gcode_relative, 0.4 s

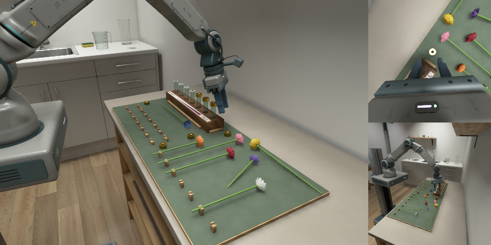R 695 39 935, 20 -18 -96, -65 -76 0, 41. Base. Camera 312 -679 1273, 28 85 -44, 95 -32 -2

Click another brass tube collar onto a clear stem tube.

G91 G1 X5.7 Y-17.9 Z-43.9 A-0.1 B0.3 C-6.8 S40.6
